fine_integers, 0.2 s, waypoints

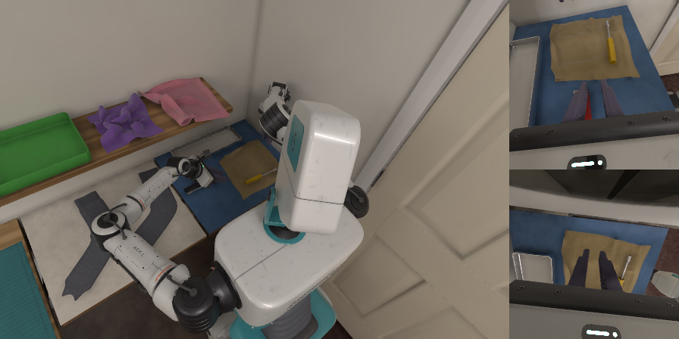R 540 -370 97, 1 0 -100, -100 -1 -1, 21. L 494 -110 51, 1 -70 -71, -100 -2 -1, 28. Base. Camera -114 309 1020, 45 -44 -77, -58 -80 12
54000,-37048,9667,-22264,22103,-48,2113,49366,-11027,5055,17814,-17582,7337,2765,0,0,0

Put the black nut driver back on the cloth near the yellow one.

54065,-36967,9530,-22274,22114,-62,2113,53308,-2155,5055,17933,-17390,7459,2765,-59,-7,1
